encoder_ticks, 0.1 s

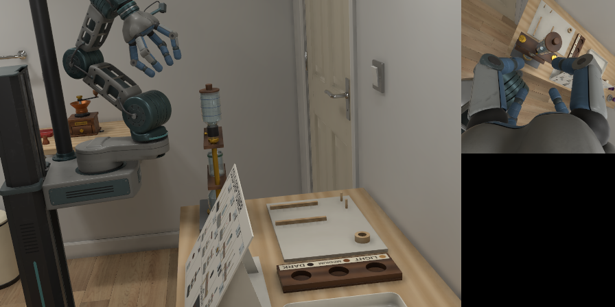R joints 14 24 -63 109 26 108 53, 283 -86 492, 44 -18 -88, -40 -92 -2, 76, tips 0 -48 157, 47 0 158, 0 47 158, -47 0 157. Torso joints 578. Base. Camera 177 -1686 692, 16 94 -29, 98 -20 -8
2210,2325,1332,3284,2342,3282,2646,76,0,-48,157,47,0,158,0,47,158,-47,0,157,578,0,0,2048

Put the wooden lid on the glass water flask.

2224,2308,1303,3297,2358,3285,2637,76,0,-48,157,48,0,158,0,48,158,-47,0,158,578,0,0,2048
